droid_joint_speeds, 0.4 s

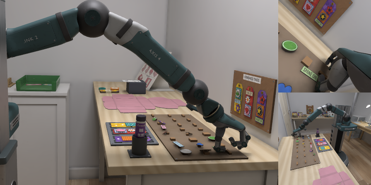R joints 91 60 69 7 0, 61 -750 4, 0 -13 -99, -2 -99 13, 24, tips 16 20 106, 16 74 107, 6 43 74. Torso joints 595. Base. Camera -810 -296 343, 97 -17 -17, -16 -99 4

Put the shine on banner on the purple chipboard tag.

[-0.06, -0.19, 0.12, 0.27, -0.07, 0.83, 0.000, 0.000, 0.000, 0.003, -0.009, 0.000, 0.000, 0.000, 0.000, 0.000, 0.000, 0.000, 0.000]
